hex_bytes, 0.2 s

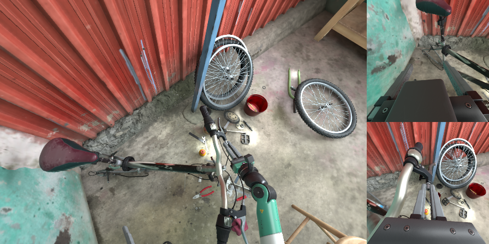R 204 687 155, -28 52 81, 96 8 28, 9. L -240 652 -203, -57 66 48, 65 0 76, 80. Base. Camera 1326, 0 93 36, 100 0 0

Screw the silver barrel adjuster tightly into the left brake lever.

7FE8047FE8BA7F598CFFF800800800800800800000800800800
